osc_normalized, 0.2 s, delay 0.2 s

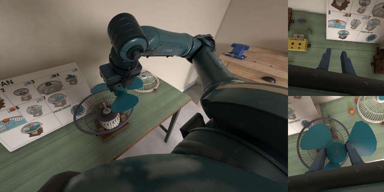R 389 -164 277, 52 -2 -85, -2 -100 1, 53. L 484 296 267, 54 -8 -84, -14 -99 0, 27. Base. Head -38 43. Camera 94 -52 506, 57 -45 -69, -62 -78 0

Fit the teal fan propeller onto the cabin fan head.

[0.003, 0.200, -0.069, -0.002, 0.012, -0.037, 0.28, 0.000, 0.000, 0.000, 0.000, 0.000, 0.000, 0.51, 0.000, 0.000, 0.000, 0.000, 0.000]
